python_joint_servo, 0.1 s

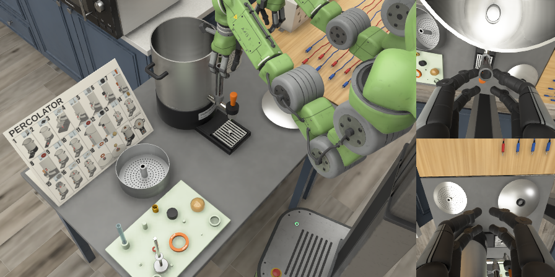R joints 23 -9 89 30 123 144 -65, 494 -370 270, 0 0 -100, -97 26 0, 12, tips 19 -14 146, 18 14 147, -18 14 147, -18 -14 146. L joints -31 15 83 11 55 -141 170, 515 -65 319, 0 0 -100, -11 -99 0, 21, tips 19 19 147, 18 -19 147, -18 -17 146, -18 17 147. Torso joints 818. Base. Camera 137 813 1256, 26 -53 -81, -89 -45 1
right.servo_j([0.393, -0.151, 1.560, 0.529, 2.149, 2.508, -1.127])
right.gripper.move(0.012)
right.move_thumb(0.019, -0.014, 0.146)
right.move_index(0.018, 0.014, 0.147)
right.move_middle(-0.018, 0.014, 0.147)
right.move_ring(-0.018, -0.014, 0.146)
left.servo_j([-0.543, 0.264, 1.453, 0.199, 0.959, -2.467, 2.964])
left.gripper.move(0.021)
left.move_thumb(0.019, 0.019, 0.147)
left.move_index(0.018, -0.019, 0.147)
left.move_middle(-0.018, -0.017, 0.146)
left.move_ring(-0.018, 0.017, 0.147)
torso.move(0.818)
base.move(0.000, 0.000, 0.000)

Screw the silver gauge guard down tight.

left.servo_j([-0.539, 0.265, 1.443, 0.217, 0.974, -2.487, 2.866])
left.gripper.move(0.005)
left.move_thumb(0.019, 0.006, 0.141)
left.move_index(0.018, -0.001, 0.139)
left.move_middle(-0.018, -0.001, 0.139)
left.move_ring(-0.018, 0.000, 0.139)
